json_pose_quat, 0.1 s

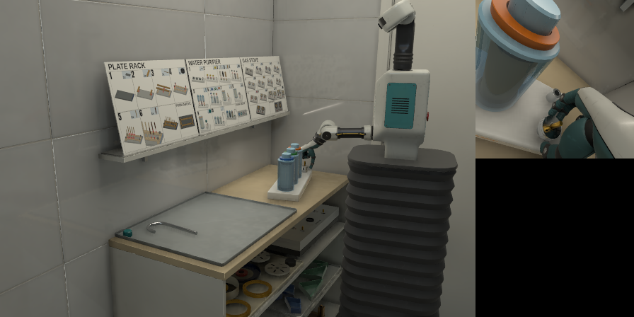R 426 -501 72, -1 -1 -100, 99 -13 -1, 40, tips 15 20 124, 24 75 125, 6 75 125, -10 41 62, -21 39 56. Base. Camera -51 1721 654, 35 -91 -24, -93 -36 0
{"arm": {"position": [0.426, -0.501, 0.072], "rotation": [0.000, 0.751, 0.660, -0.005], "gripper": 0.040, "thumb": [0.015, 0.020, 0.124], "index": [0.024, 0.075, 0.125], "middle": [0.006, 0.075, 0.125], "ring": [-0.010, 0.041, 0.062], "little": [-0.021, 0.039, 0.056]}, "base": [0.000, 0.000, 0.000]}

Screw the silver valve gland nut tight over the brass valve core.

{"arm": {"position": [0.427, -0.501, 0.072], "rotation": [-0.002, 0.628, 0.778, 0.001], "thumb": [0.016, 0.020, 0.124], "index": [0.024, 0.074, 0.125], "little": [-0.021, 0.040, 0.056]}}
